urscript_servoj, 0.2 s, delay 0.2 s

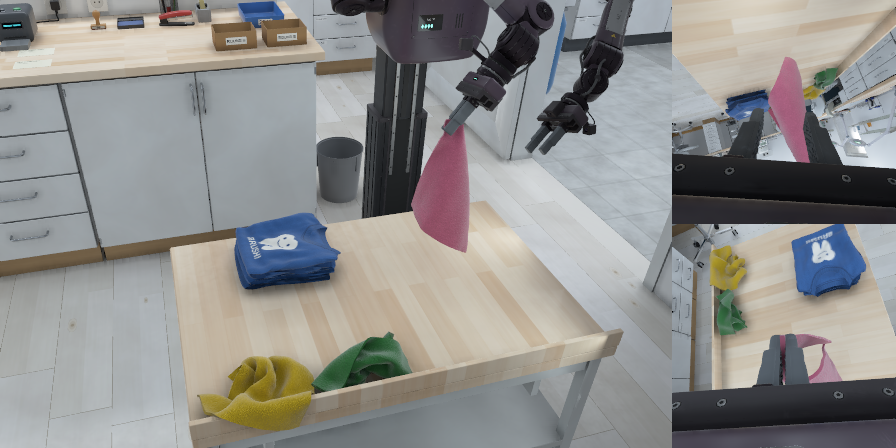R joints 132 -15 -140 86 -84 34 81, 507 -136 1157, 12 -67 -73, -97 7 -23, 3. L joints 86 84 -117 124 -17 14 31, 421 150 1030, 32 -77 -56, 92 11 37, 40. Torso joints 832. Base. Camera 1561 -694 1713, -79 24 -56, 28 96 2
servoj([2.2967, -0.2629, -2.4416, 1.5057, -1.4601, 0.5953, 1.4090]) # right
rq_move(248) # right
servoj([1.5029, 1.4588, -2.0342, 2.1711, -0.2933, 0.2423, 0.5428]) # left
rq_move(162) # left
set_torso([0.832])
set_base([0.000, 0.000, 0.0000])

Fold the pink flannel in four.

servoj([2.3062, -0.2664, -2.4280, 1.5183, -1.4690, 0.6001, 1.4194]) # right
rq_move(255) # right
servoj([1.5027, 1.4818, -2.0365, 2.1832, -0.2951, 0.2487, 0.5292]) # left
set_base([-0.025, 0.031, -0.0005])
